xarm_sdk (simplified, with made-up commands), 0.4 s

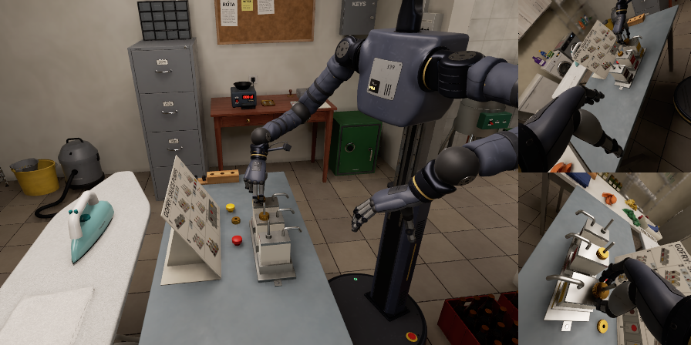R 499 -136 152, -1 0 -100, 59 81 0, 32, tips 14 23 124, 24 70 125, 6 70 125, -10 42 57, -22 41 52. L 419 381 327, 0 0 -100, -57 82 0, 96, tips 15 12 123, 21 -106 124, 4 -106 125, -13 -107 122, -28 -104 102. Base. Camera 934 839 807, -36 -81 -46, -91 41 -2
right.set_servo_cartesian([498.7, -136.2, 152.4, -180.0, -0.4, 144.0])
right.set_gripper_position(282)
right.move_thumb(14.5, 23.2, 124.2)
right.move_index(24.1, 70.0, 125.1)
right.move_middle(6.3, 70.1, 124.9)
right.move_ring(-10.2, 41.6, 56.9)
right.move_little(-22.4, 41.0, 51.8)
left.set_servo_cartesian([419.2, 380.8, 327.1, -180.0, -0.1, -145.1])
left.set_gripper_position(850)
left.move_thumb(15.1, 12.0, 123.1)
left.move_index(21.1, -105.7, 124.2)
left.move_middle(4.0, -106.2, 125.3)
left.move_ring(-12.5, -106.9, 121.5)
left.move_little(-28.1, -104.4, 102.2)
base.move(0.0, 0.0, 0.0)

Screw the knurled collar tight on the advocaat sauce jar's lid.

right.set_servo_cartesian([499.0, -136.9, 151.3, -179.9, -0.3, 173.7])
right.set_gripper_position(329)
right.move_thumb(14.4, 20.9, 124.3)
right.move_index(24.1, 73.3, 125.2)
right.move_middle(6.3, 73.2, 124.9)
right.move_ring(-10.2, 39.6, 59.9)
right.move_little(-21.4, 39.9, 55.8)
left.set_servo_cartesian([419.4, 380.7, 327.1, -180.0, -0.1, -145.1])
base.move(-0.1, 0.0, 0.0)
